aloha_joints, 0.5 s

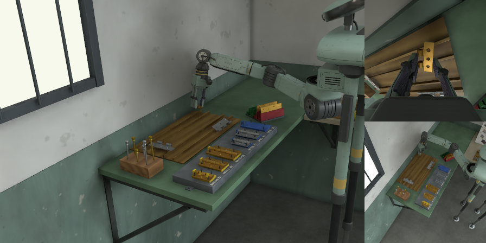R joints 42 93 -74 59 -83 98 -136, 872 -87 75, 5 25 -97, -41 -88 -25, 34. Torso joints 618. Base. Camera -169 1510 768, 54 -75 -38, -83 -56 -6
[0.731, 1.621, -1.299, 1.030, -1.442, 1.705, -2.374, 0.28, 0.618, 0.000, 0.000, 0.000]

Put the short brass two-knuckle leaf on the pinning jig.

[0.783, 1.577, -1.266, 1.513, -1.408, 1.694, -2.042, 0.20, 0.617, 0.000, 0.000, 0.000]
